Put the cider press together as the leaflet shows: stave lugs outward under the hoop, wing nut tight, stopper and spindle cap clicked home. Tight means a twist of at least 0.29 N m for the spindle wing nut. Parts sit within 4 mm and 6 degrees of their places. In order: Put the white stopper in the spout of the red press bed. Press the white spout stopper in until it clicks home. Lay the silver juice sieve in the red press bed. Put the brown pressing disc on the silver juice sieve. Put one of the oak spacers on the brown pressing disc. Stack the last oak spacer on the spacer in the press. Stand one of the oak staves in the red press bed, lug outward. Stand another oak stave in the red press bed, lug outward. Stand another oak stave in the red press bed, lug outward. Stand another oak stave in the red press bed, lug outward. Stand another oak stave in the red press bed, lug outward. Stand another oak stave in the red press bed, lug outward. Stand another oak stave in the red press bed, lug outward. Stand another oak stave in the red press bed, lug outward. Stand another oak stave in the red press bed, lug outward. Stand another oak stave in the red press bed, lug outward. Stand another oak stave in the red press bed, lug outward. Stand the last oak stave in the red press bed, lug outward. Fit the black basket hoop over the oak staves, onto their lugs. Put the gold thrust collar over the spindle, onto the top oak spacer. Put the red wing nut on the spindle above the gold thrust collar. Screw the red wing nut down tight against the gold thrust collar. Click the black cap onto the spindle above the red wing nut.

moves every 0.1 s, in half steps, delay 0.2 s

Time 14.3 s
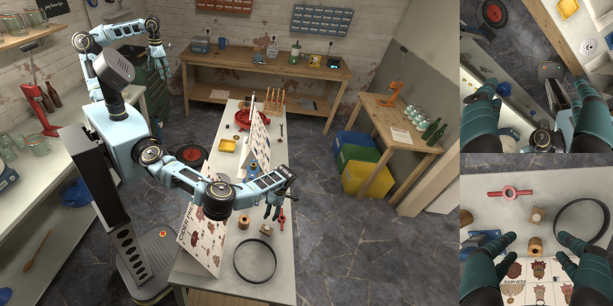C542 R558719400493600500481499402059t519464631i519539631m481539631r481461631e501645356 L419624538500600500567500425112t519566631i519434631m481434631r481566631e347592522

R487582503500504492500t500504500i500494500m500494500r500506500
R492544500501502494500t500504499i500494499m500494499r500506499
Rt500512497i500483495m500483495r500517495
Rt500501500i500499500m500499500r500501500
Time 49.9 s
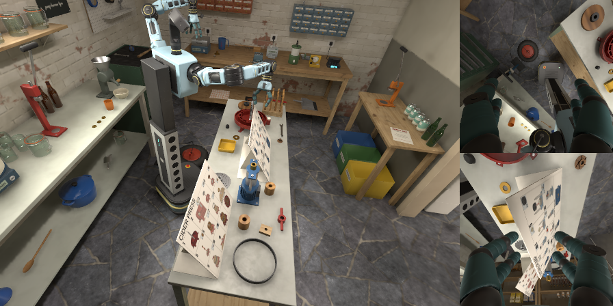C542 R559678568488593465595501469054t519465631i519535631m481535631r481465631e511622530 L440625720500600499567500426112t519566631i519434631m481434631r481566631e367592702

B452493475
B463495481
R508502514 B479497489
B489498494
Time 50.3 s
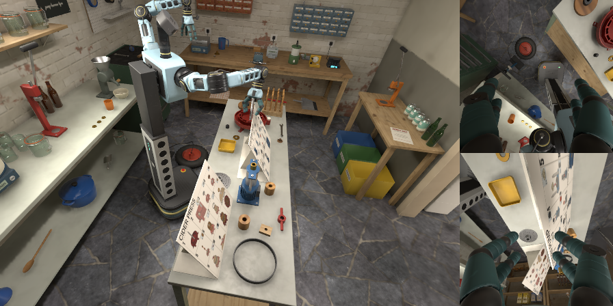C542 R540678539487593467593500462054t519465631i519535631m481535631r481465631e492622508 L432623699500600501562500421112t519566631i519434631m481434631r481566631e360592689

B485496492
B470492484
B457488477
B450487474
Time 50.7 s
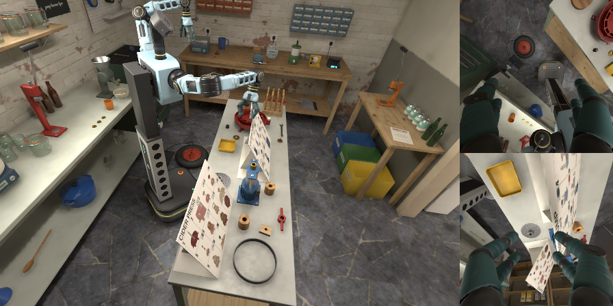C542 R535678532485593466591500459054t519465631i519535631m481535631r481465631e485622500 L432625696499600499559500419112t519566631i519434631m481434631r481566631e359591685

B452488476
B460490480
B475493488
hold
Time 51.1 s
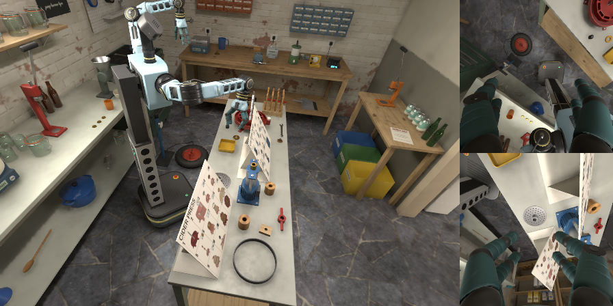C542 R516677503484593468588500453054t519465631i519535631m481535631r481465631e464622478 L423623673501600501553500415112t519566631i519434631m481434631r481566631e351592672

hold
hold
hold
hold
